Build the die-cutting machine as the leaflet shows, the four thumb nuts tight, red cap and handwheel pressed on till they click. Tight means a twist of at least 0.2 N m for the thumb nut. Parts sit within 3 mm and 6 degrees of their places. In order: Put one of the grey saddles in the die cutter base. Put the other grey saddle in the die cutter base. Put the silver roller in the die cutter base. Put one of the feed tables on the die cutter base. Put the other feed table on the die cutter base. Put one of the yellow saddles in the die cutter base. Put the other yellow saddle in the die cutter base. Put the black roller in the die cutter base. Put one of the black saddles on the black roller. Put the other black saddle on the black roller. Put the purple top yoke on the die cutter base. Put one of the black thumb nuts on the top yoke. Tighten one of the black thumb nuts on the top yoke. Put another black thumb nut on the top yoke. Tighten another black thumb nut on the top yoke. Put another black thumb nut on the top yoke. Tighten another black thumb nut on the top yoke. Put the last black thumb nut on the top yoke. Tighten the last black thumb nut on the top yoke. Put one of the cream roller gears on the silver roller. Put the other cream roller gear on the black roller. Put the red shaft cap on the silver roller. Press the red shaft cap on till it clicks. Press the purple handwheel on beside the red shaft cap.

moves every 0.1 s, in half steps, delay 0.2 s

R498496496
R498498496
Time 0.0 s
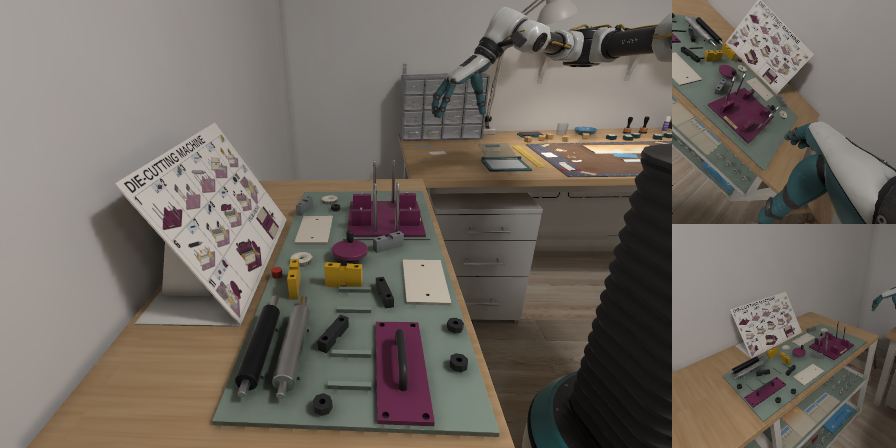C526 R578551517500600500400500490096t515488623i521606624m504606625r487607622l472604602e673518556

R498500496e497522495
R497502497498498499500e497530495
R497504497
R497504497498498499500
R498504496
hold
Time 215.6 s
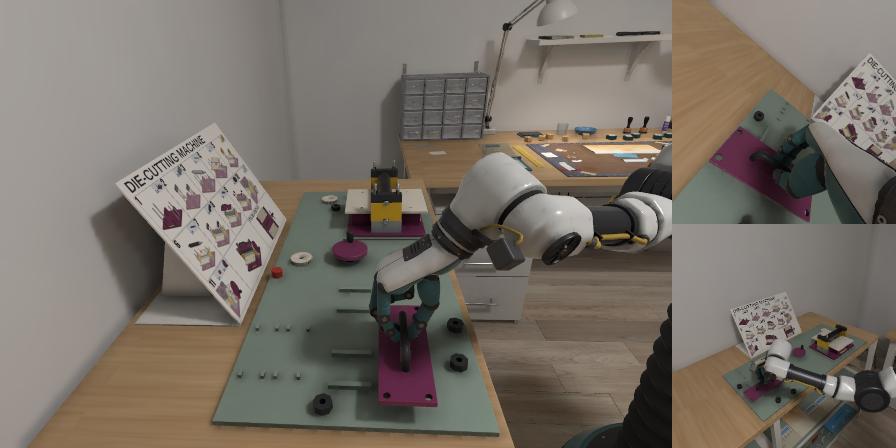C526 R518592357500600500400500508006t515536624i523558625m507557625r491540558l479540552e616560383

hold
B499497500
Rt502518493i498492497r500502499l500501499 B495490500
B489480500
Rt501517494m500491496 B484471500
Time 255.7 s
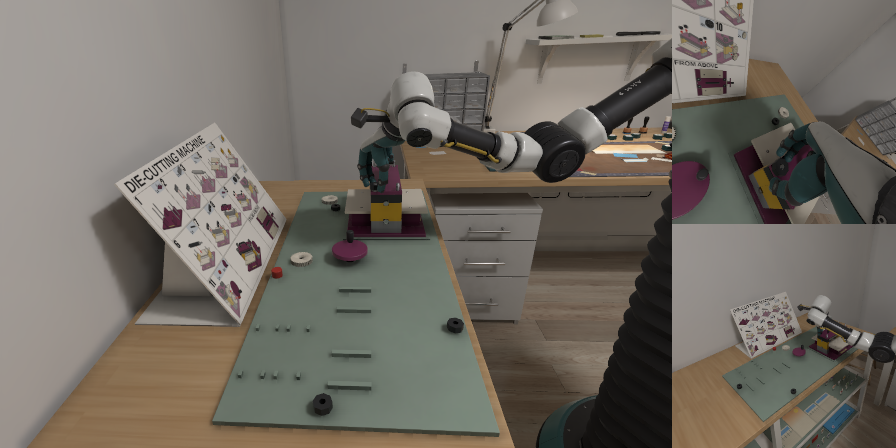C526 R517577461500600500441500581030t515524625i524569625m506569625r490540566l479539559e606561448

R503496497500484500500
R501496496500498500500
R501496498
hold
hold
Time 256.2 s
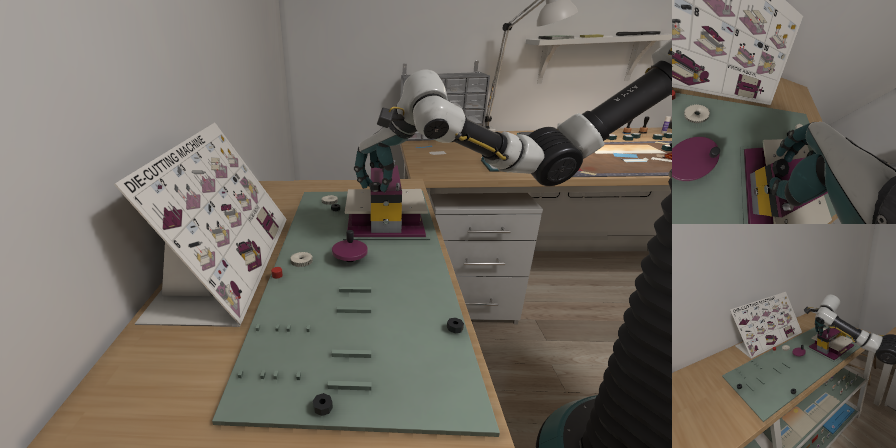C526 R517577460500600500425500567030t515524625i524569625m506569625r490540566l479539559e608563453

hold
Rt500503500i500499500m500498500
R504496498500502500500t500506500i500496500m500496500
Rm500496500
R501496498t500505500i500496500m500496500
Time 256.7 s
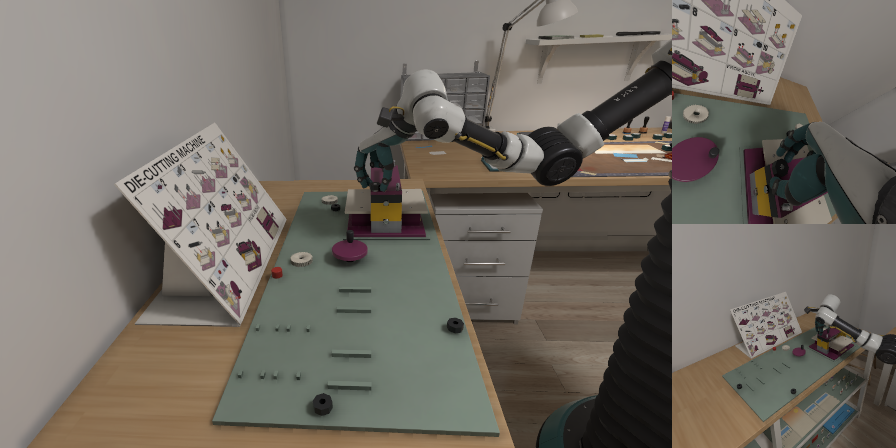C526 R517577461500600500426500567026t515527625i524568625m506567625r490540566l479539559e608563453

Rt500505500i500496500m501500500
R503496500500506500500t500500499i500496500m500501500
R503496500500542500500i500496500
R503496500500574500500t501509498i499498499m500496499
R503496497502558501500t503524493i498492497m500490496r500500498l500500498
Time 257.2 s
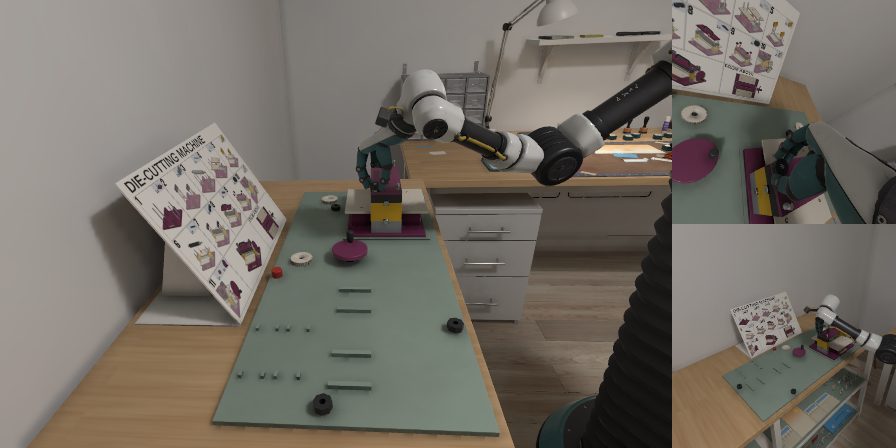C526 R517577461500600500435500576021t514528624i524563625m506566625r490540566l479539559e607562450

Rt504525492i498491497m500490496r500500497l501500497
Rt505526491i498488496m499488495
Rt506527490i498487496m499487495r500500497l501501497
Rt506531488i497485495m499485494r500500497
Rt507534485i497484494m499484493l500500498
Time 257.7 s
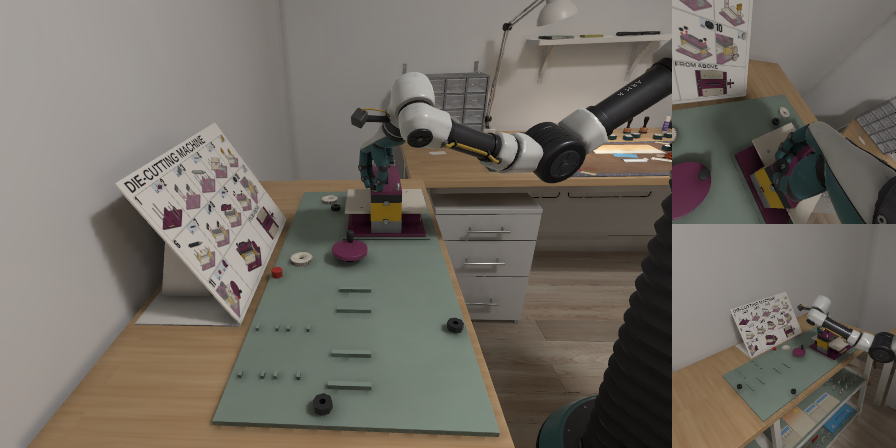C526 R517577460499600500456500590017t513532624i525562625m506565625r490540562l479540556e604558445

Rt507537482i496483493m499483492r500500497l500500498
Rl500500498
Rt506535483m500482492r500501497l500501498
Rl500501498
R506496502500504500500
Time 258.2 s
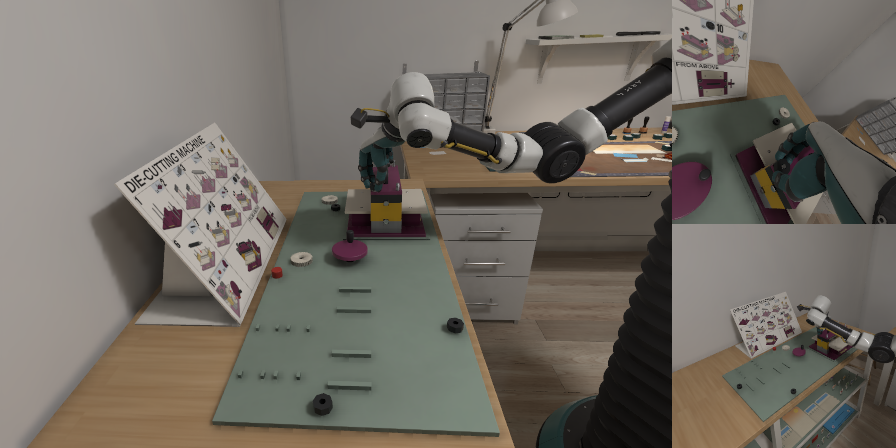C526 R517577460499600500456500590015t515533624i523562625m505565625r490541558l479540553e604558445

R506496502500518500500r499501499l500501499
R506496502501530498500
R506496502501524498500
Rt505535483r500502499
hold
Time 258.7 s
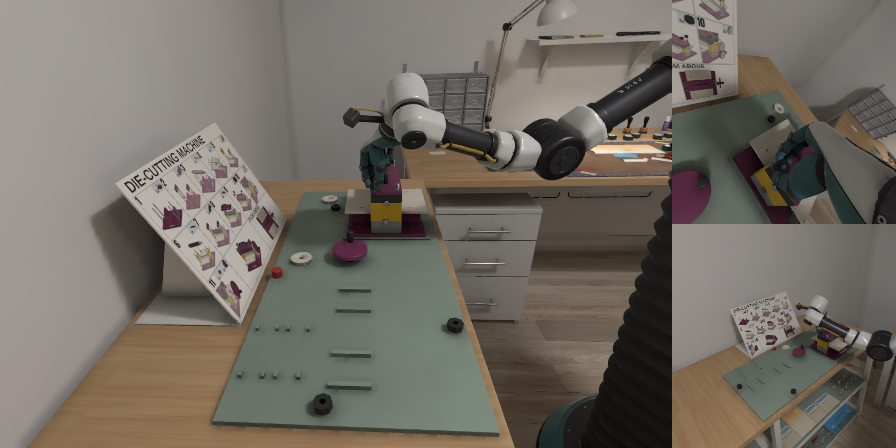C526 R517577460500600500469500595015t513533624i523561625m505565625r490542556l478542551e602555442

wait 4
Rt503519494i499492497m500490496
Rt500499500i500499500m500499500
Rt500498500i500502500m500502500
Rt500497500i499504500m500504500
Rt500493500i500507500m500507500r500499502l500499501
Rt500493499i500508500m501503500r500498505l500500503
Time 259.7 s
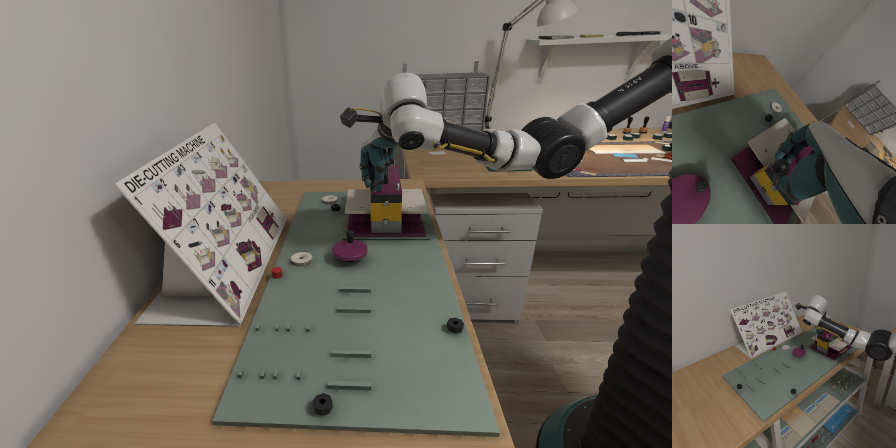C526 R517577461500600500470500595020t514530624i524563625m505566625r490543556l478542551e602555442

Rt501495499i500504500m501500500r500499504l500499504
Rt501499500i500500501r500498506l501497504
R501492498i500499500l501498504
R503490500t501501501r500499504l501499504
R504482498
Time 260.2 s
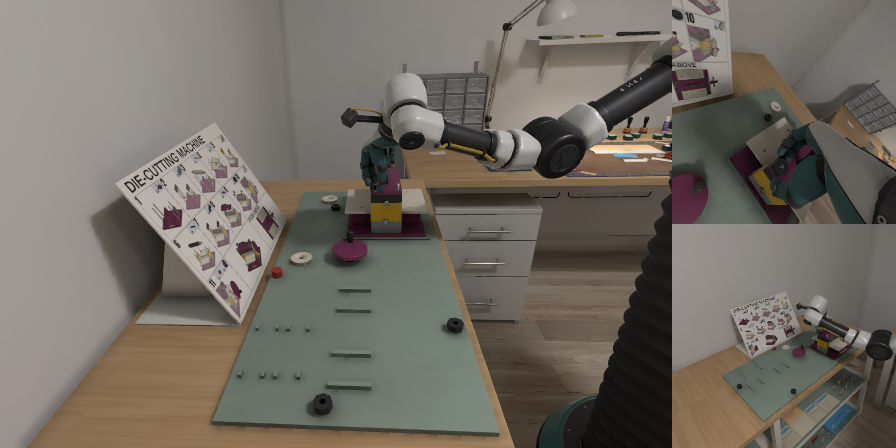C526 R517577461500600500470500596032t514523624i523570626m506570625r490541562l478539556e601555442

R504474498r500500502
R501466498l500500501
R503466500
R503470500
R503476500
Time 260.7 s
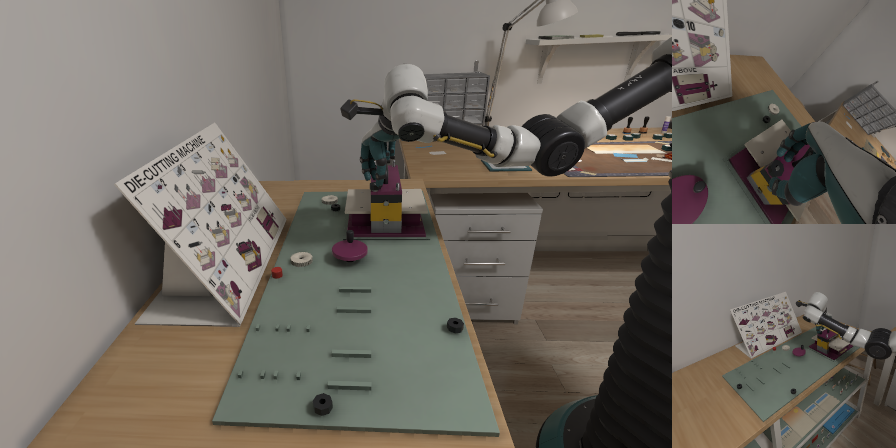C526 R517572461500600500470500595031t515524625i523570625m506570625r490540566l479539559e600553441

R503484500
hold
hold
hold
B502500504
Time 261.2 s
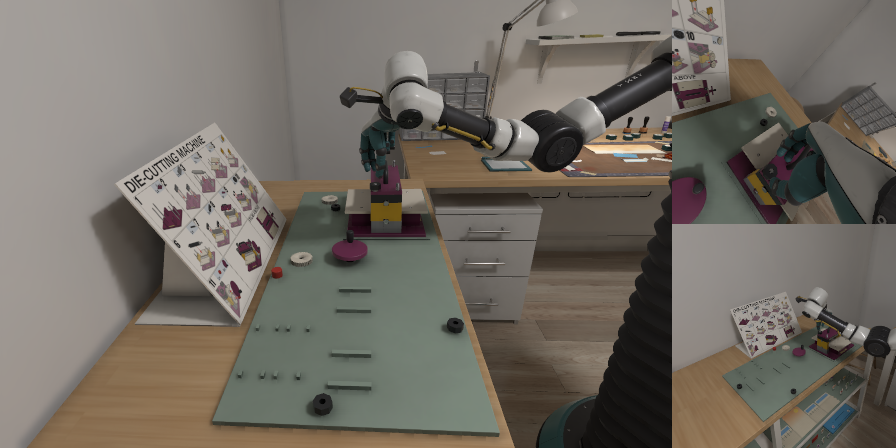C526 R517569461500600500470500595031t515524625i523570625m506570625r490540566l479539560e599551441

B507499516
B514498533
B521498549
B526499559
B528499566
B528498567
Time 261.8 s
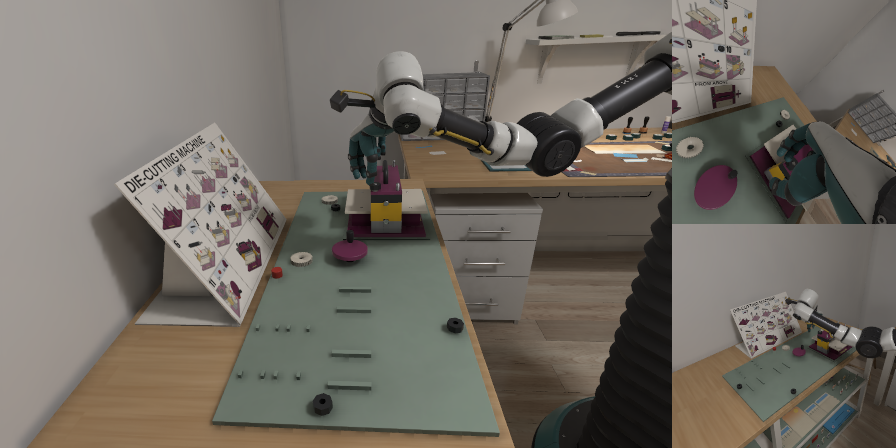C526 R506568439500600500460500592030t515524625i523570625m506570625r490540566l479539560e588551425

B527498563
B523498553
B517499540
B510499524
hold
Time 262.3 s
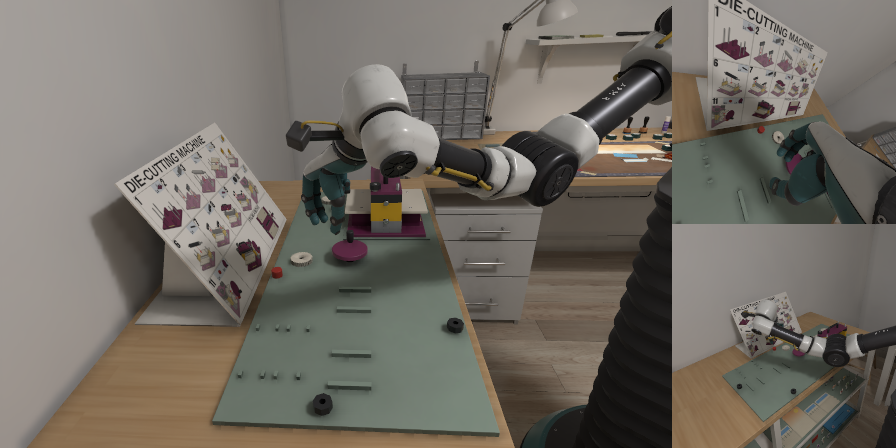C526 R491569390500600500441500580030t515524625i523570625m506570625r490540566l479539560e574552397

hold
hold
hold
hold
hold
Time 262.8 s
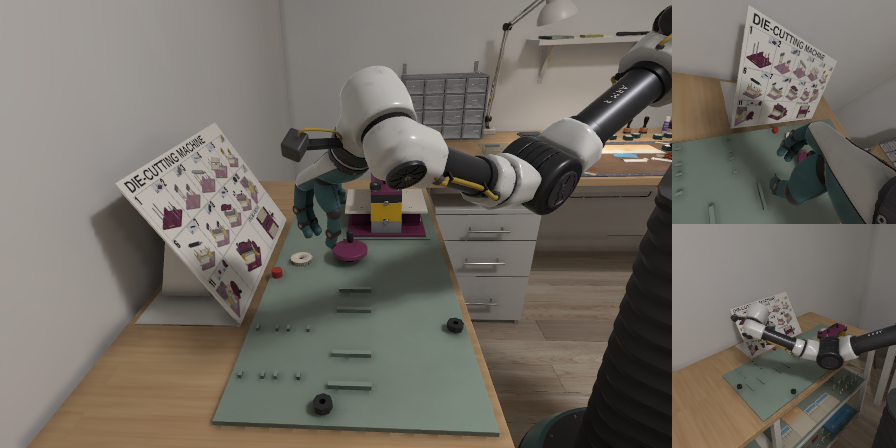C526 R490568385500600500439500579030t515524625i523570625m506570625r490540566l479539560e573551395

hold
hold
hold
R504496495500496500500t500498499i500502500m500502500
R503496487500490500500
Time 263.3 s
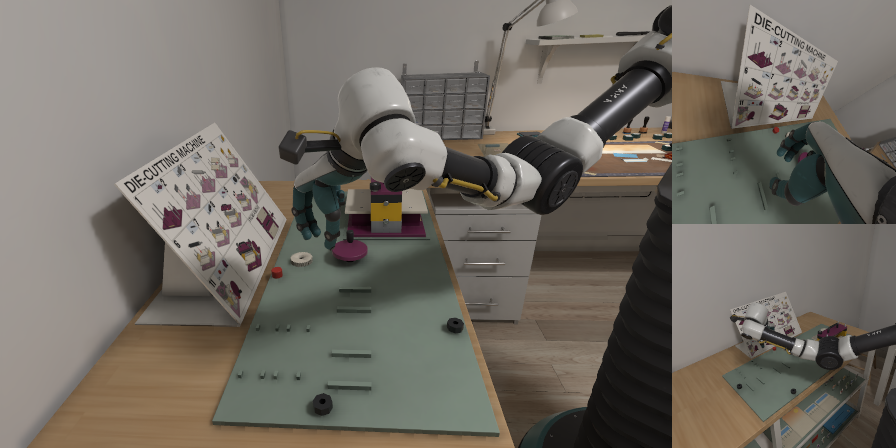C526 R490569384500600500439500579030t515524625i523570625m506570625r490540566l479539560e573551395

R503496477500482500500t500499500
R502496468500476500500
R503502461500470500500
R502508456499466502500
R504518454499464502500
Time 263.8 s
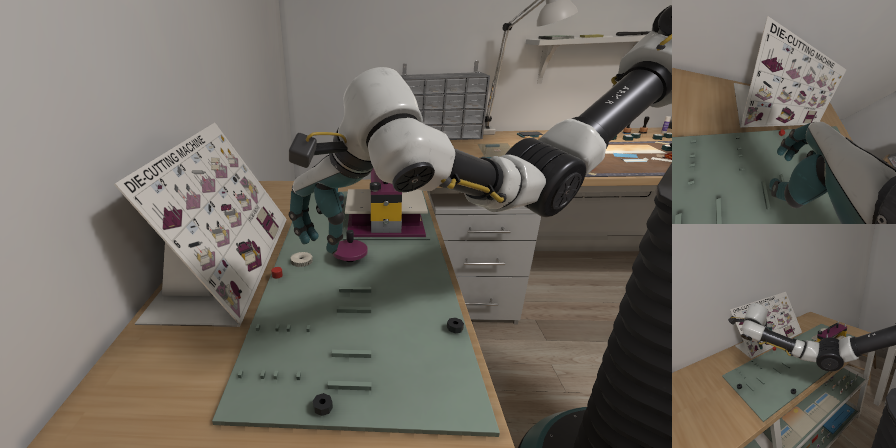C526 R490569379500600500428500569034t515522624i523571625m506571625r490540566l479539560e575553393

R504524454500466500500
R504528454500466500500
R502532453499464502500
R504534454499464502500
R504532454500464500500
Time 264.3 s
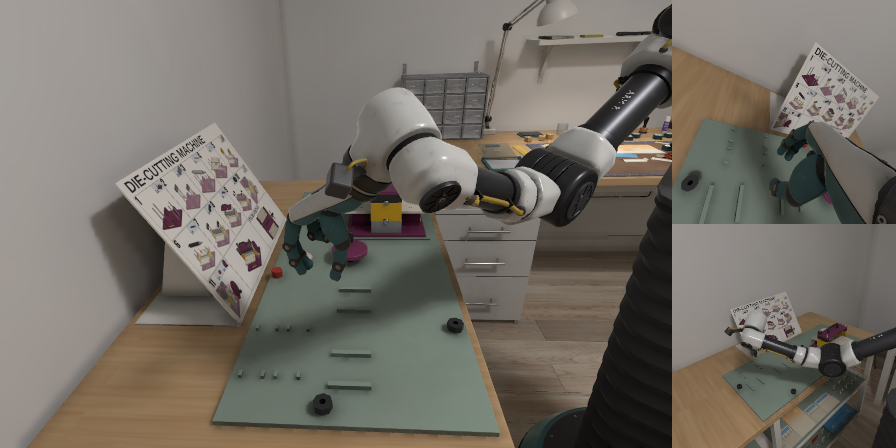C526 R490575366500600500409500542034t515523624i523571625m506571625r490540566l479539560e579557391

R504532454500464500500
R502532453499464502500
R504532454499464502500
R504532454499464502500
R502532453499464502500
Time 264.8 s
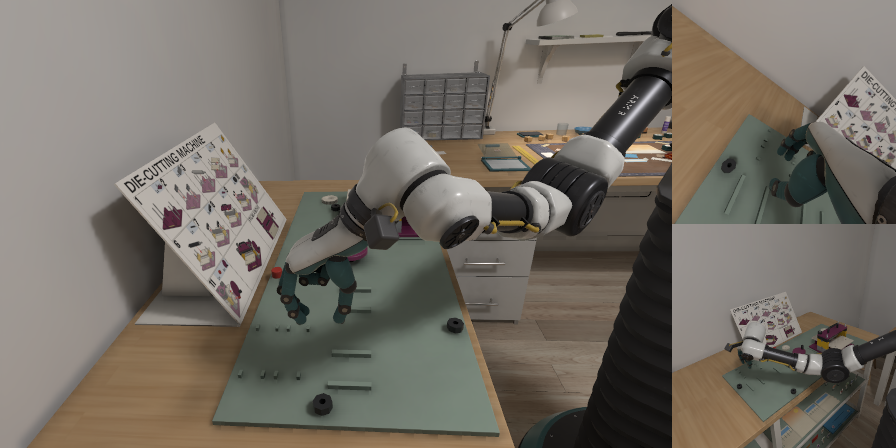C526 R490585354500600500401500510034t515523624i523571625m506571625r490540566l479539560e582559389

R502532456500466500500
R503528458500468500500
R503524464499472502500
R503516474499478502500
R503508484499488502500
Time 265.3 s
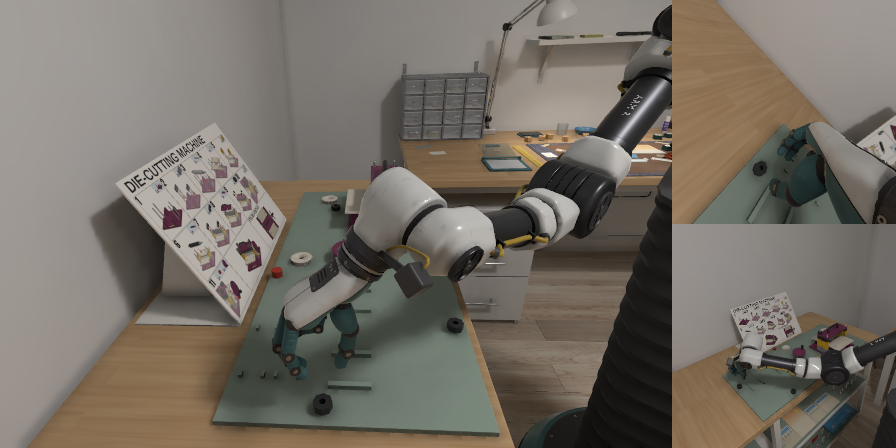C526 R490594342500600501402500479034t515523624i523571625m506571625r490540566l479539560e583558387

R503502493497494500500
hold
R502496501500500500500
hold
hold
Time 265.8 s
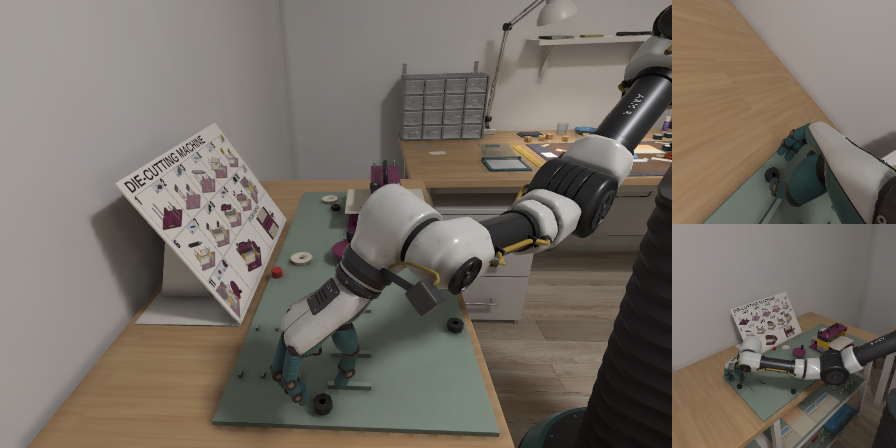C526 R490597339500600499404500470034t515523624i523571625m506571625r490540566l479539560e583557386

hold
hold
R503502503
R503510505
R502522510
R502530510
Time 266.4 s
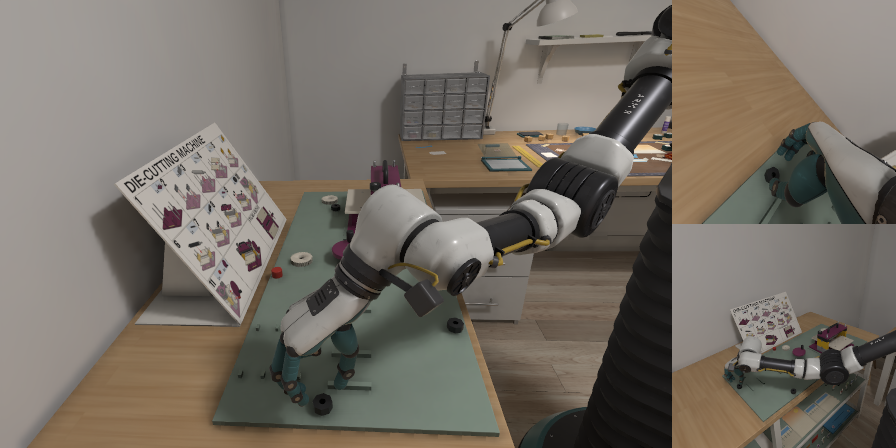C526 R490598340500600500404500471034t515523624i523571625m506571625r490540566l479539560e583558387

R502532507
R503528503
R503516503
R504508501
hold
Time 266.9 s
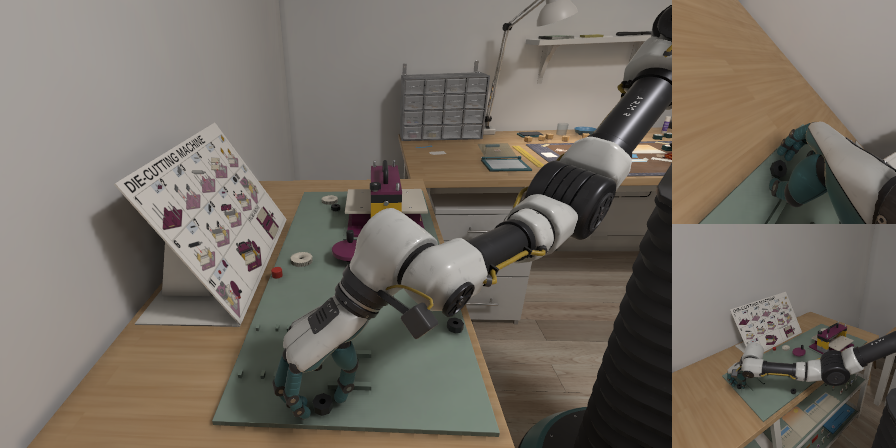C526 R490606341500600500404500471034t515523624i523571625m506571625r490540566l479539560e583559388

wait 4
Rt500499500
hold
hold
Rt500505500i500496500m500495500
hold
Rt500505500i500496500m500495500
Rt500505500i500496500m500495500
Rt500505500i500496500m500495500
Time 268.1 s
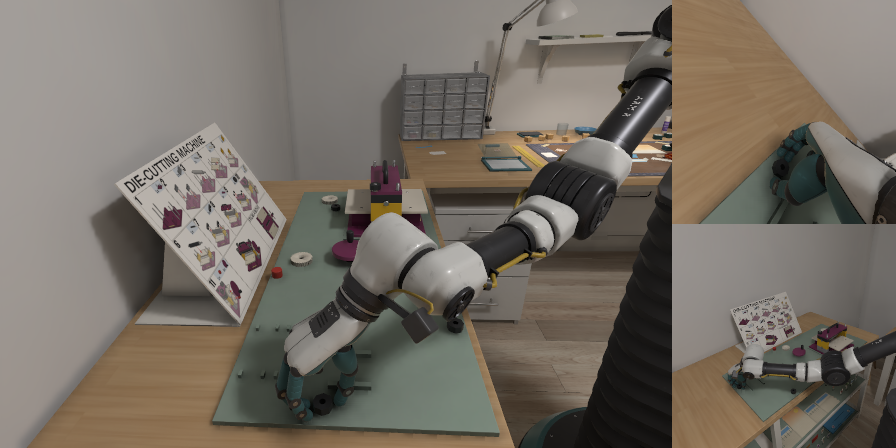C526 R490607341500600500404500471026t515526624i523568625m506567625r490540566l479539560e583559388

Rt500505500i500496500m500495500
Rt500500499i500496501m500500499
Rt500500499i500496500m500500499
Rt500507499i500499500m500496499
Rt501515497i499497498m500492498r500500498l500501498
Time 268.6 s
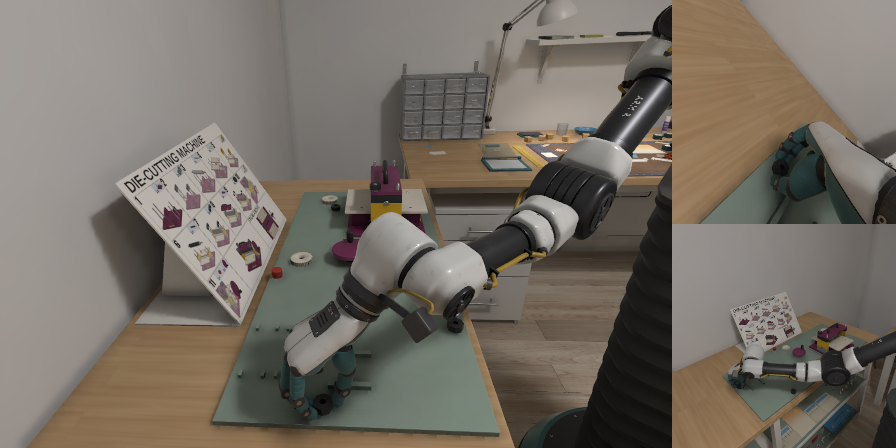C526 R490607341500600500404500471020t515528625i524563626m506564625r490540566l479539560e583559387

Rt501516496i499496498r500500497l501500497
Rt501516496i499494498m500492497r500500497l501500497
R502494501t501516495i499493498m500491496r500500497l501500497
R503488503500498500500t501516495r500500497
R503478505500494500500t501517495r500500497l500500498
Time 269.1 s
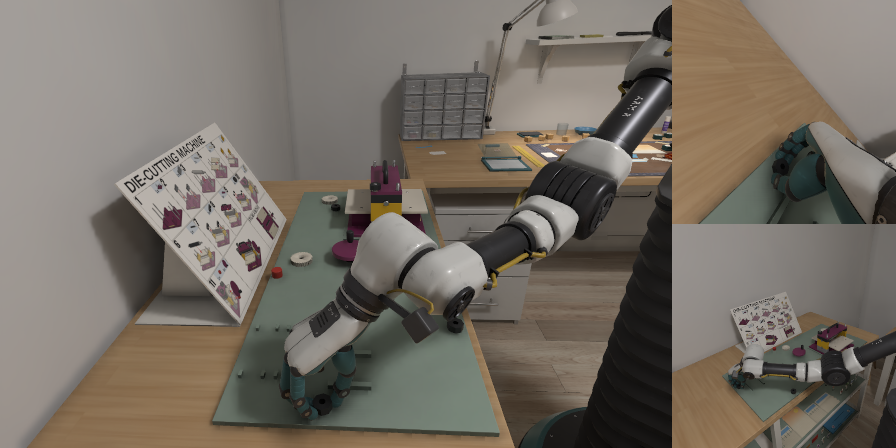C526 R490607341500600500404500471017t515530625i524563625m506563626r490540563l479539557e583559388

R505468509500490500500r500500497l500500498
R506460515500488500500i499492497m499490496l500501498
R508458519500486500500t501518494r500501497l500501498
R508458519500484500500l500501498
R506458518500484500500
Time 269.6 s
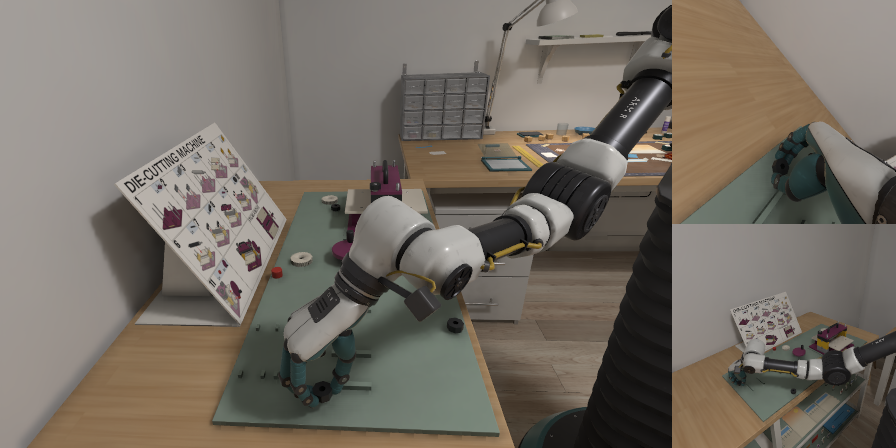C526 R490600343500600500407500464017t515531625i524562625m506563625r490540559l479540553e583561392

R506462515500486500500r499501499l500501499
R504472511500490500500
R502482507500494500500
R503490503r500502499
hold
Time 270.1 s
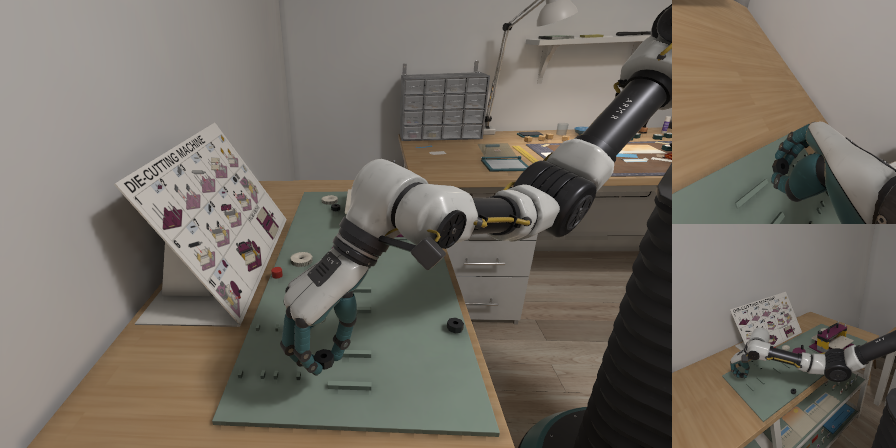C526 R491592347500600500412500453016t515531624i524563625m505563625r490541556l478541551e581562396

hold
B499500499
B493500491
B483500476
B470501459
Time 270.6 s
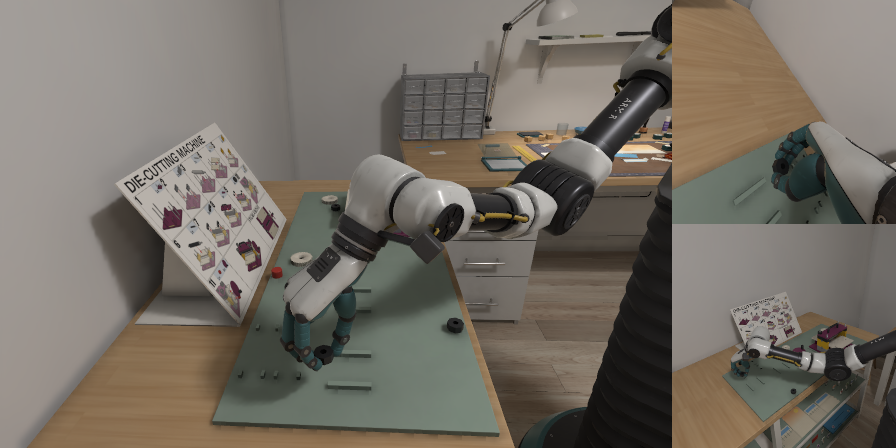C526 R491592349500600500412500453016t515531624i524563625m505563625r490543556l478542551e582562398

B460502446
B453502437
B450502432
B451503434
Rm500489496 B456503440
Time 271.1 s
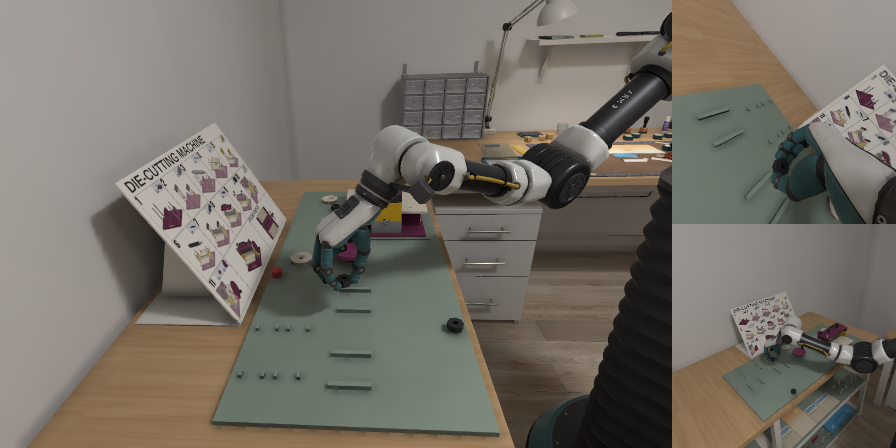C526 R502591402500600500404500472016t515531624i524563625m505563625r490543556l478542551e600562431

B465502451
B476500466
B488500483
hold
Ri498492498m500489495
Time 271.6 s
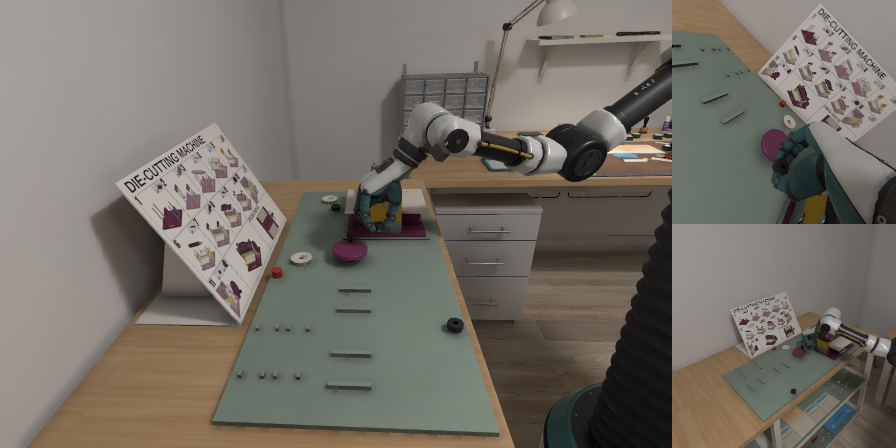C526 R518591440499600499401499487016t515531624i524562625m505562626r490543556l478542551e618561452

Rt501518494
Rt501519494
Ri499491497
Rm500488495
Rt501520493m500488494
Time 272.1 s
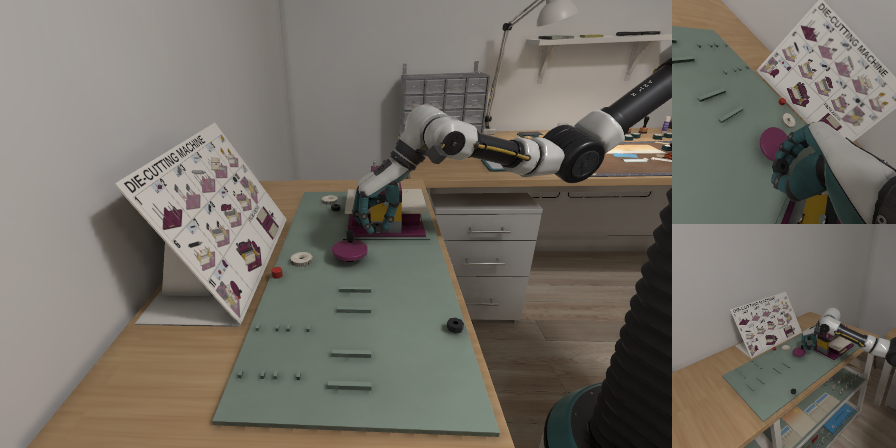C526 R517592439500600500401500487016t515531624i524563625m505562625r490543556l478542551e618562452

Ri498491497
Rt501521493
hold
R504494501500498500500
R506488505500494500500
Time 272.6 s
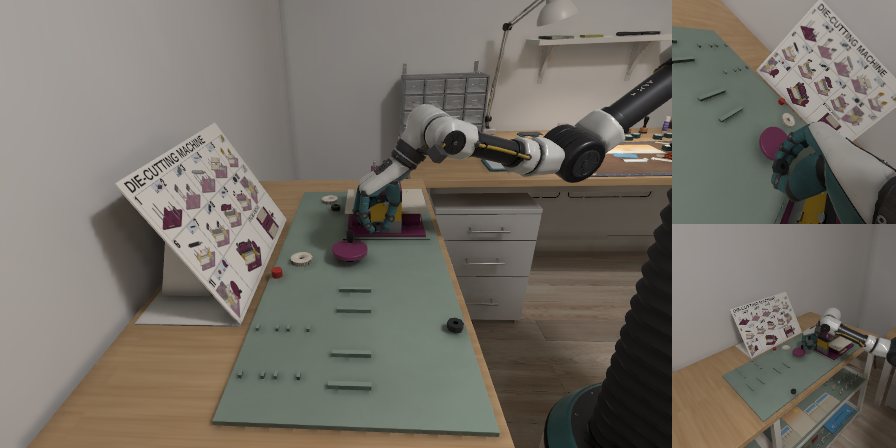C526 R517592439500600500401500487016t515531624i523562625m506562625r490543556l478542551e618562452

R511480512500488500500
R515470520502480501500
R520460526502472501500
R523452532500466500500
R526450534500462500500
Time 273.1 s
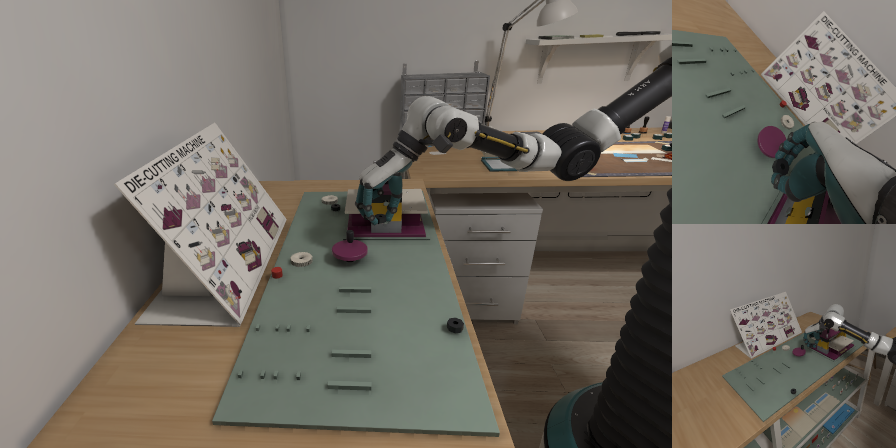C526 R519587443499600501404500473016t515531624i523562625m506562625r490543556l478542551e618562459

R526448534500460500500
R526448534500462500500
R525448536500462500500
R525452536501462498500
R524460534500462500500
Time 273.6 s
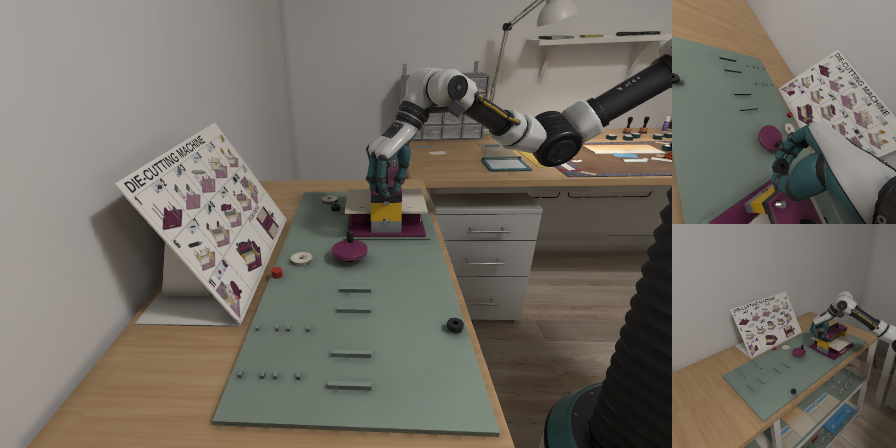C526 R525574452499600501419499442016t515531624i523562625m506562625r490543556l478542551e617557475

R523470532500464500500
R522484528500470500500
R517494521500476500500
R511500512500486500500
R506502505500494500500
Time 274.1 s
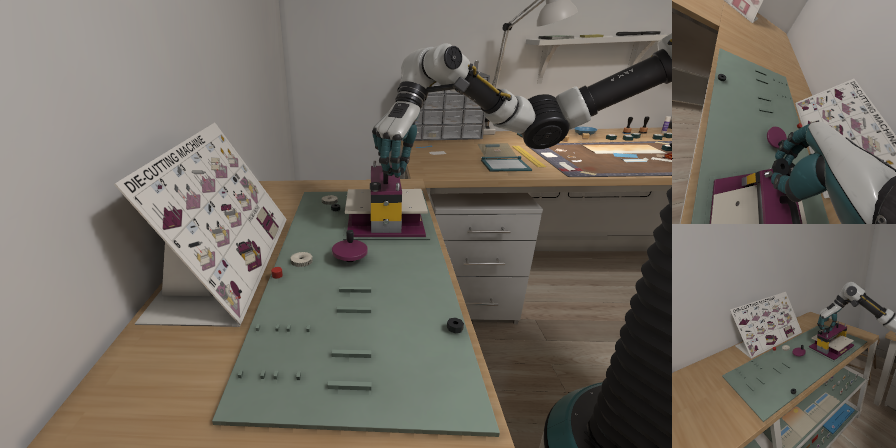C526 R530569460498600501440500420016t515531624i523562625m506562625r490543556l478542551e617551485

hold
hold
hold
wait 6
R503502497
R501510496500498497500
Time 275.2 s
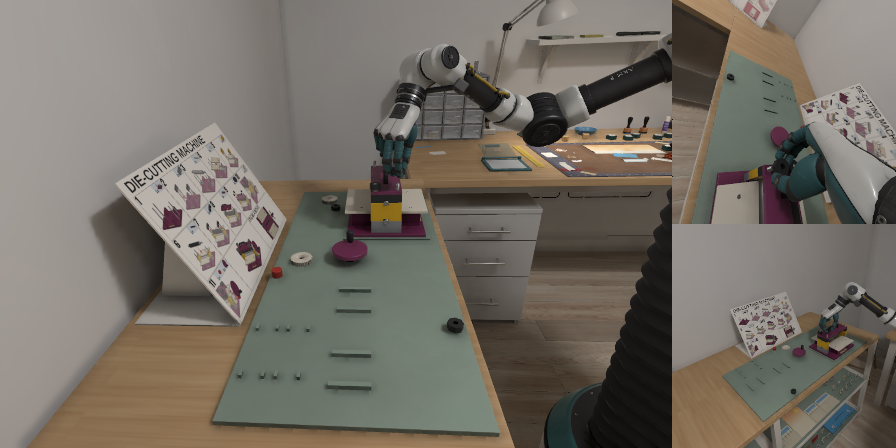C526 R531570461498600501442500419016t515531624i523562625m506562625r490543556l478542551e617551486

R499514494498498496500
R498512496t500521493
R500512497
R504510498500500500500
R504506498
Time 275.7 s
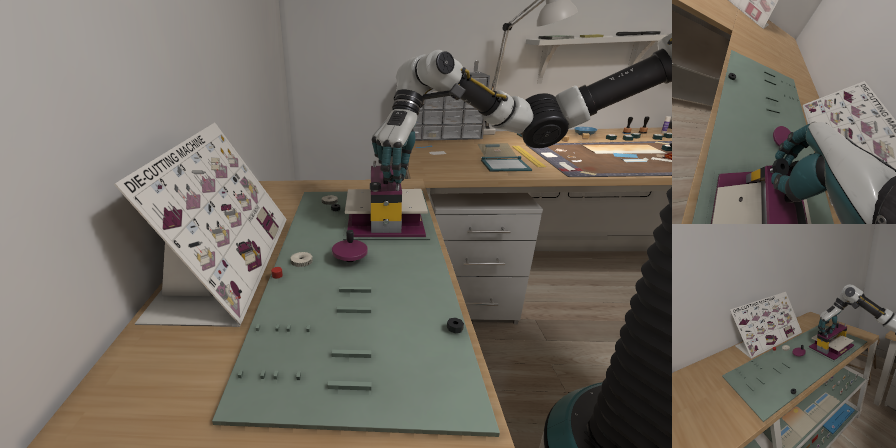C526 R530574460500600500442500418016t515531624i523562625m506562625r490543556l478542551e617552484

R503502500
hold
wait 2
R504498498
R504502498
R504504498
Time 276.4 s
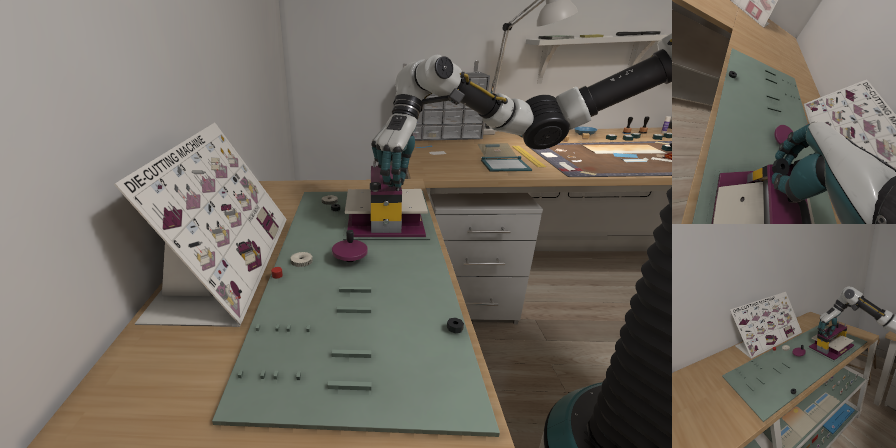C526 R530575460500600500443500418016t514531624i523562625m506562625r490543556l478542551e617552484

R503504500
hold
hold
Rt501516495i499493498m500490496
Rt500505499i500498500m500497499
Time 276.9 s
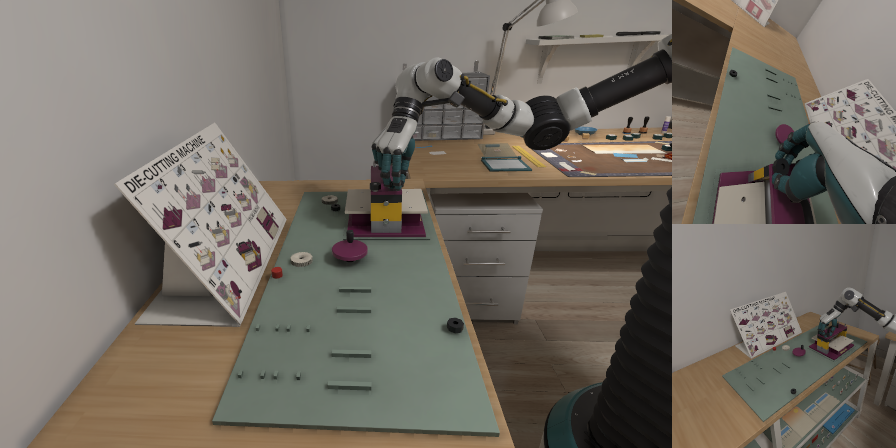C526 R530577460500600500443500418019t514529625i524563625m506563625r490543556l478542551e617553484

Rt500499500i500501500m500501500
Rt500497500i500503500m500503500
Rt500495500i500505500m500505500
Rt500494500i500507500m500506500r500498504l500500503
Rt500497500i500504500r500499503l500499503
Ri500501500m501501500r500498506l501498506
Rt501500500r500499504
R503492497500502500500r500500504l500500503
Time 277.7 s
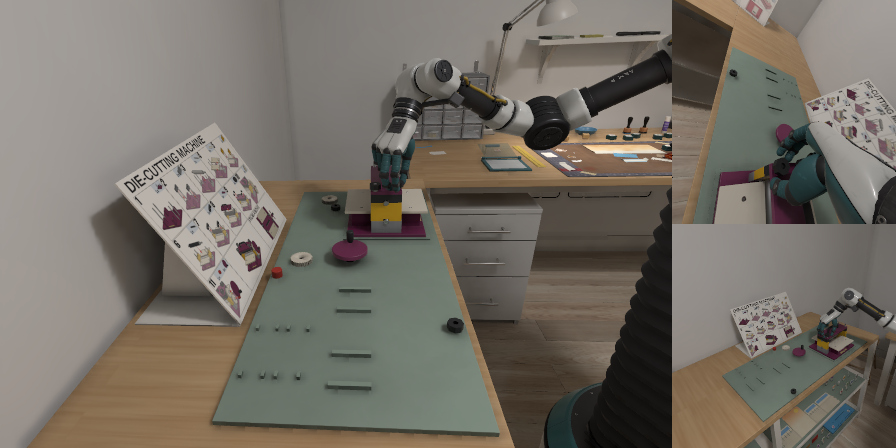C526 R530577460500600500443500418031t514524625i524570625m506570625r490541560l478540555e617553484

R503490497500504500500r500500502l500500502
R503492497500504500500r500500502
Rr500500502
R503496500r500500502l500500501
Rr500499501
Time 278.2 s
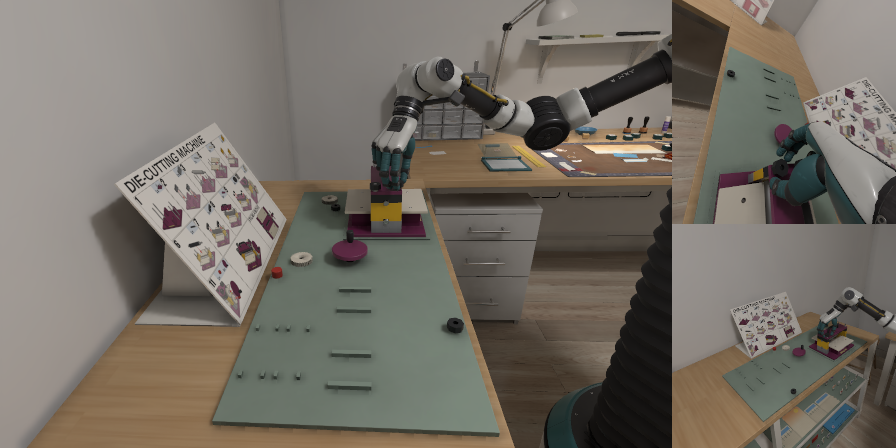C526 R530576460501600500441500420030t515524625i524569625m507569625r490541565l478539559e617553484

R503496497
R504496483
R505496465
R499496463
R494496467t501504499
R483496476t500507499
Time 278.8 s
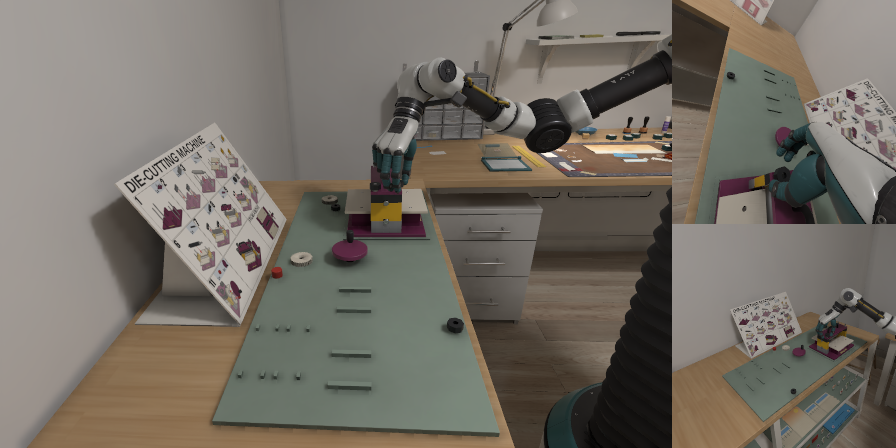C526 R530576455501600500441501420035t515519625i524569625m507569625r490540566l478539559e617554480

R476496486t499509499
R472496500t496510498
R475496516t493508498
R482496529t490505499
R495496535t492499500
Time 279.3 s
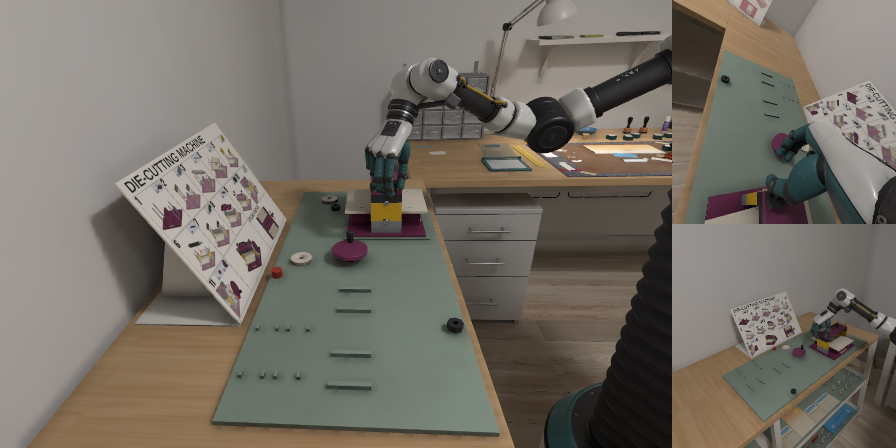C526 R524576452501600500441500420024t520530623i524569625m507569625r490540566l478539559e612550473

R511498532t494495501
R524498524t497491502
R532496508t500491502
R534496496t502491502
R529496483t505493502
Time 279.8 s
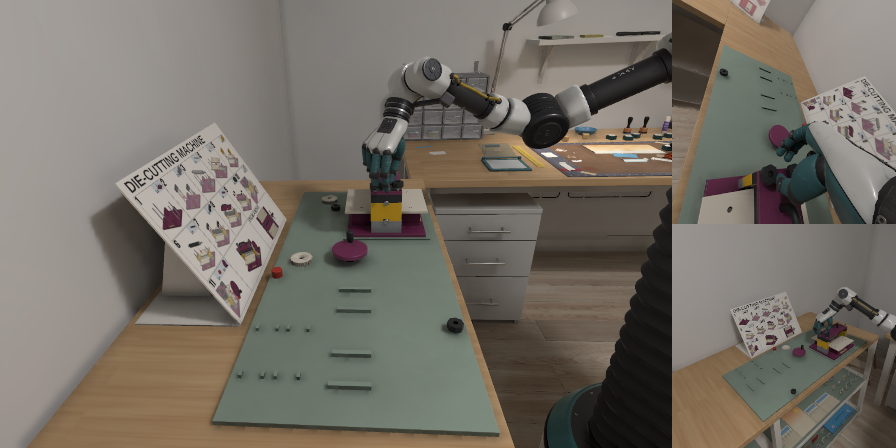C526 R526576459500600500441500420026t508528623i524569625m507569625r490540566l478539559e615551480

R521496473t508497501
R508498468t508500501
R495498468t508504500
R483496476t506507499
R476496486t503509499
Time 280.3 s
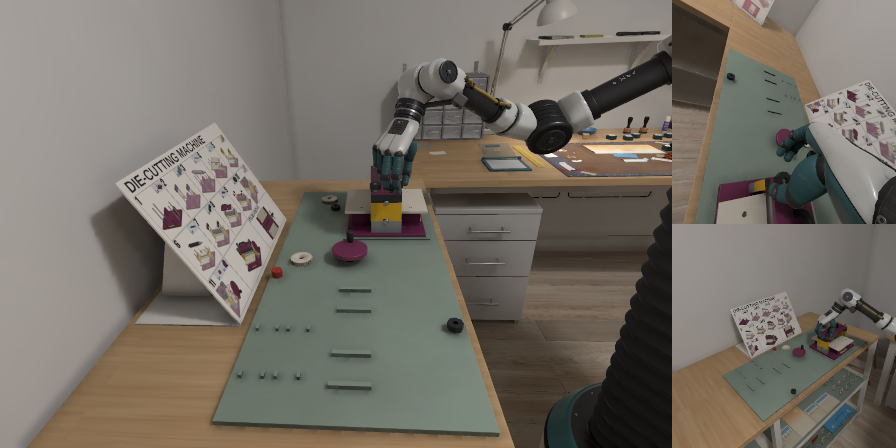C526 R530576454501600500441501420038t516516626i524569625m507569625r490540566l478539559e616554479

R473496502t499510499
R476496514t495509499
R483496527t493505499
R494498533t491500500
R509498533t489495501
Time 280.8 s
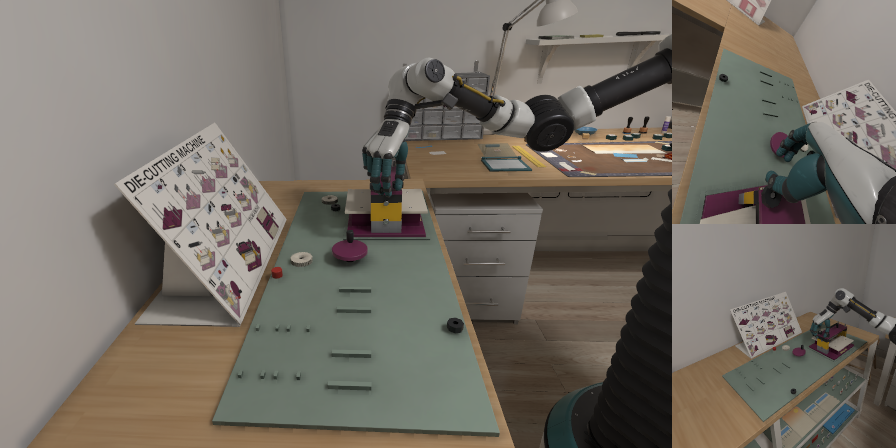C526 R524576453501600500441500420022t523532623i524569625m507569625r490540566l478539559e612549474

R522498528502500501500t490490502
R532500515t494485502
R536500500t499483503
R533498485t504485502
R523496472t507491502
